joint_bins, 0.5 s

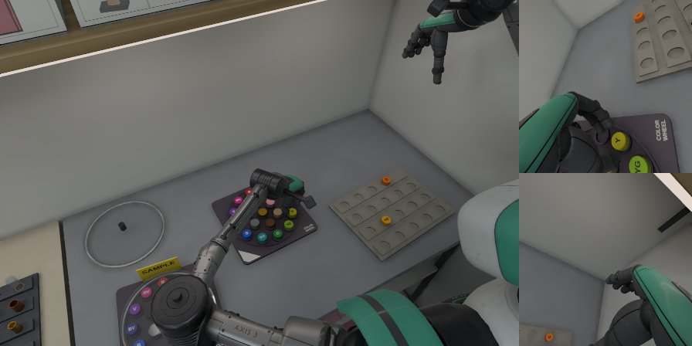R joints 103 22 -42 80 51 -114 36, 570 -133 424, 0 0 -100, 100 0 0, 96, tips 15 -12 123, 21 106 124, 4 106 125, -13 107 122, -28 104 102. L joints 79 60 -78 104 81 -50 -4, 534 171 51, 0 1 -100, -69 72 0, 31, tips 15 -24 124, 24 -70 125, 6 -70 125, -10 -41 66, -21 -39 59. Torso joints 225. Base. Camera -14 377 821, 66 -14 -73, -24 -97 -3

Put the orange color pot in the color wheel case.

128 128 128 128 128 128 128 255 128 128 128 128 128 128 128 128 128 128 128 128 128 128 128 136 116 136 66 165 116 73 82 128 128 128 128 128 128 128 128 128 128 128 128 128 128 128 128 128 128 128
